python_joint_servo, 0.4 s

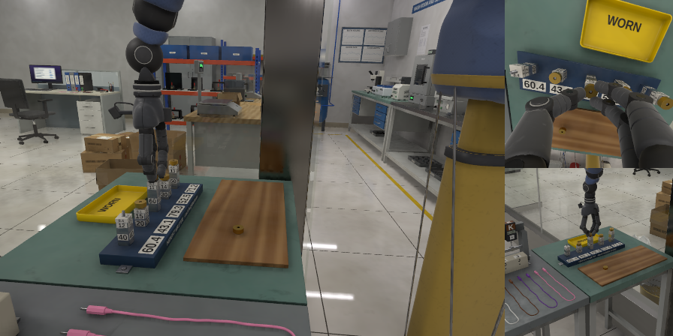R joints -20 110 -104 90 35 18 -79, -105 -982 129, 1 0 -100, -100 7 -1, 10, tips 0 -17 176, 15 19 177, -15 12 177. Torso joints 904. Base. Camera 629 -837 373, -94 12 -31, 12 99 3
arm.servo_j([-0.352, 1.913, -1.813, 1.578, 0.618, 0.309, -1.385])
arm.gripper.move(0.010)
arm.move_thumb(0.000, -0.017, 0.176)
arm.move_index(0.015, 0.019, 0.177)
arm.move_middle(-0.015, 0.012, 0.177)
torso.move(0.904)
base.move(0.000, 0.000, 0.000)

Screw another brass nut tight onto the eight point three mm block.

arm.servo_j([-0.194, 1.929, -1.881, 1.579, 0.511, 0.332, -0.622])
arm.gripper.move(0.000)
arm.move_thumb(0.000, 0.007, 0.165)
arm.move_index(0.015, 0.001, 0.170)
arm.move_middle(-0.015, -0.004, 0.170)
